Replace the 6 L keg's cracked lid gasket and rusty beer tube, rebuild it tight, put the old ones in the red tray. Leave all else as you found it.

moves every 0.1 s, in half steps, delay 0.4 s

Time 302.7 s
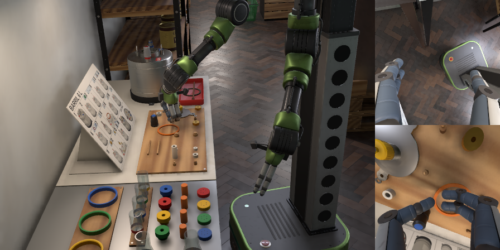C528 R473711655497600506550507414014t500485628i512516630m488515630e541608680 L556717555474594522535488593126t500575645i512426647m488426647e589614590

hold
R502466501499494502500
R500432500499488502500
R497404497500476500500
R492402494500464500500
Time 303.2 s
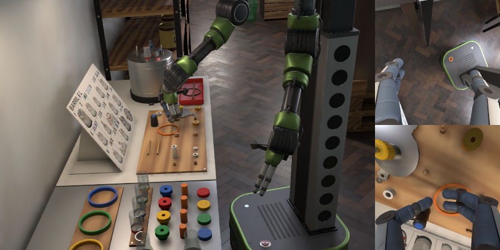C528 R473710655497600506550507414017t500483629i512517630m488516630e541608680 L556717555474594522535488593126t500575645i512426647m488426647e589614590

R486426489500456500500
R479456485500450500500
R475480483500450500500
R474492481500448500500
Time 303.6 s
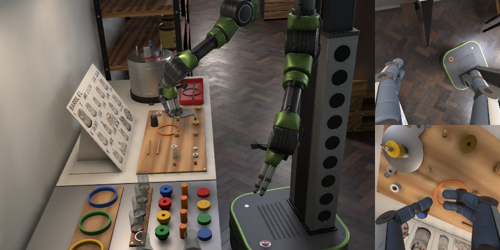C528 R473700655496600505557507418017t500483629i512517630m488516630e549611686 L556717555474594522535488593126t500575645i512426647m488426647e589614590

R475498483500448500500
R475500483500448503500
R475498483500450503500
R477502481499450502500
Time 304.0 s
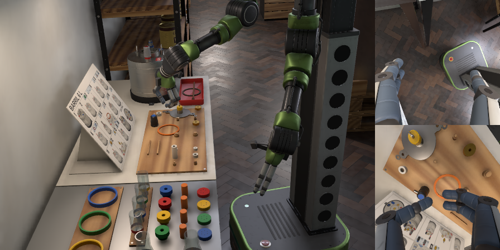C528 R470693652495600504574507434017t500483629i512517630m488516630e551612688 L556717555474594522535488593126t500575645i512426647m488426647e589614590

R477518481499450502500
R478540482499452502500
R483568489499460502500
R489584494500472500500
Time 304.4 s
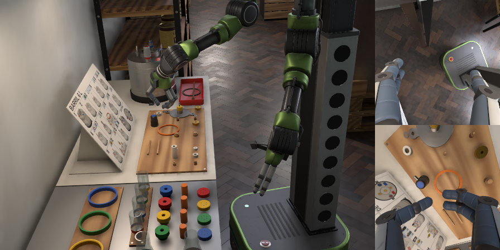C528 R465693649494600503592507461017t500483629i512517630m488516630e552612688 L556717555474594522535488593126t500575645i512426647m488426647e589614590

R497580497500484500500
R501562498500492500500
R503536500499496502500
R502516501
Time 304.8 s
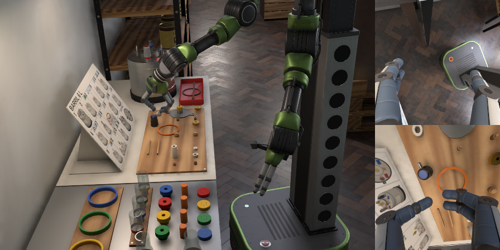C528 R461700646493600501599507486017t500483629i512517630m488516630e548611686 L556717555474594522535488593126t500575645i512426647m488426647e589614590

hold
hold
hold
hold
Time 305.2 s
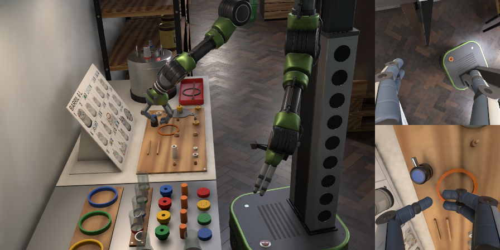C528 R461710645493600501599507491017t500483629i512517630m488516630e544610684 L556717555474594522535488593126t500575645i512426647m488426647e589614590

hold
R502514501
R502530501
R500536503
R500532503
R502524504
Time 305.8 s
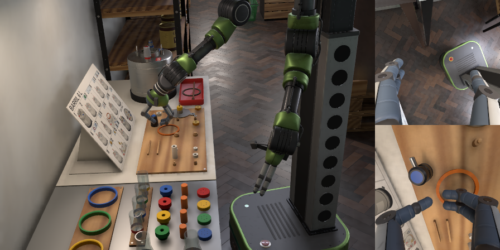C528 R461710645493600501599507491017t500483629i512517630m488516630e543609684 L556717555474594522535488593126t500575645i512426647m488426647e589614590

R502516501
hold
hold
R502500501
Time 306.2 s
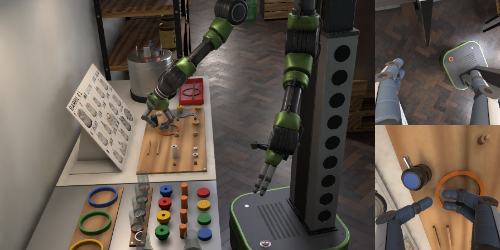C528 R461716646493600501599507491017t500483629i512517630m488516630e539607681 L556717555474594522535488593126t500575645i512426647m488426647e589614590

R502500501
hold
hold
hold
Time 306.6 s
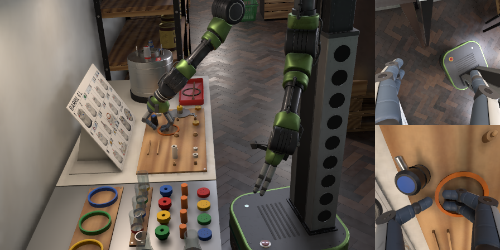C528 R461718646493600501599507491017t500483629i512517630m488516630e537607680 L556717555474594522535488593126t500575645i512426647m488426647e589614590

Rt500504500i500495500m500495500
hold
Rt500505500m500495500
Rt500505500i500495500m500495500
Rt500504500i500495500m500495500
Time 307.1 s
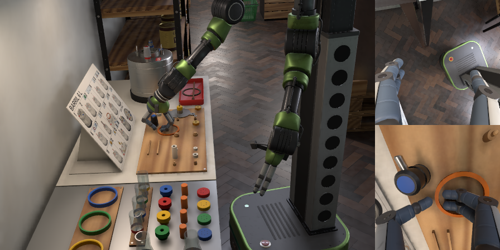C528 R461718646493600501599507491015t500483629i512516630m488516630e537607680 L556717555474594522535488593126t500575645i512426647m488426647e589614590

Rt500504500i500495500m500495500
Rt500500501i500500499m500499500
Rt500503498i500499498m500498498
Ri500498498
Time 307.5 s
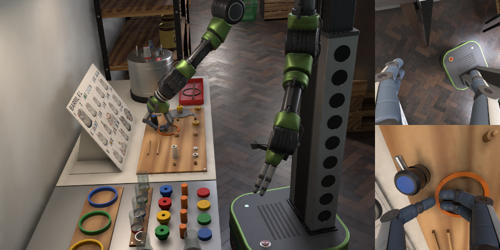C528 R461718646493600501599507491004t500489629i512510631m488510631e537607680 L556717555474594522535488593126t500575645i512426647m488426647e589614590

Rt500504497i500497499m500497498
hold
Rt500503499i500496499m500497499
Rt500504498m500496498
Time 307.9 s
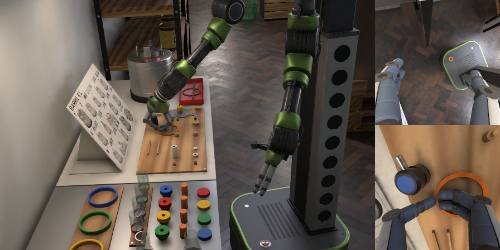C528 R461718646493600501599507491002t500490629i512510630m488509630e537607680 L556717555474594522535488593126t500575645i512426647m488426647e589614590

Ri500496498
Rt500505497i500495498
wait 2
R502496501
R502492501
R502486501
R500476503
R500464503
R502456501
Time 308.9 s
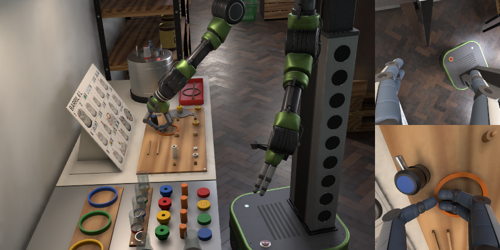C528 R461717646493600501599507491001t500491629i512509631m488508630e538607680 L556717555474594522535488593126t500575645i512426647m488426647e589614590

R502464501
hold
hold
hold
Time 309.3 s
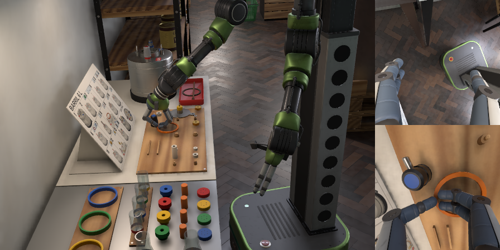C528 R461713646492600501599508491001t500491628i512509631m488508630e542609683 L556717555474594522535488593126t500575645i512426647m488426647e589614590

hold
R502468501
R503434505
R505398517500504500500
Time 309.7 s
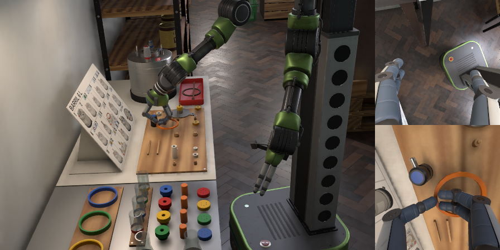C528 R461710646493600501599508491001t500491628i512509631m488508630e544610684 L556717555474594522535488593126t500575645i512426647m488426647e589614590

R505382532498510499500t500506497i500494497m500495498
R509380556498520499500
R509390577500526500500
R511404597500534500500
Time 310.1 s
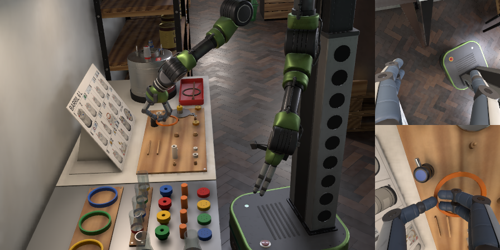C528 R461702646492600501599508491001t500491628i512509631m488508630e548611687 L556717555474594522535488593126t500575645i512426647m488426647e589614590

R511416610501538498500
R513422617501540498500
R514426619501540498500
R515426621500542500500
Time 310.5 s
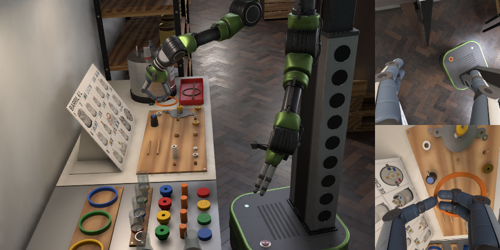C528 R462684657493600501597507478001t500491629i512509631m488508631e557614694 L556717555474594522535488593126t500575645i512426647m488426647e589614590

R514426619500542500500
R514426619503542500500
R514426619503542500500
R514428619503542500500
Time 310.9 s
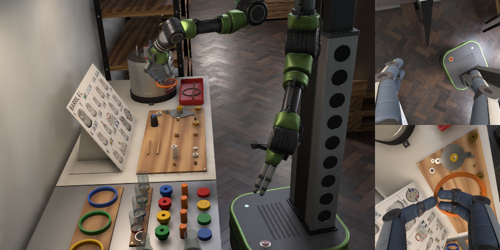C528 R464672676494600502590507457001t500491629i512509631m488508631e564614698 L556717555474594522535488593126t500575645i512426647m488426647e589614590

R511428620501540498500
R507430622501538498500
R500432624500538500500
R492436625502536501500
